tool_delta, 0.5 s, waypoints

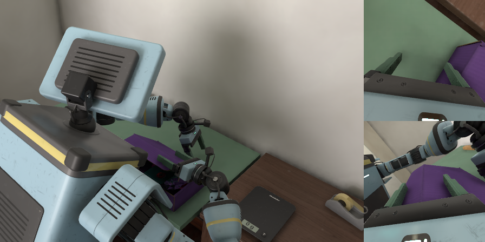R -4 804 958, -76 0 64, 60 36 71, 93. L 115 945 1143, 40 91 -15, -36 0 -93, 110. Base. Camera 1000, 3 56 83, 100 -5 0

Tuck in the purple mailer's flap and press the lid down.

R489504500500500475493 L500500500500500500501 B500500500
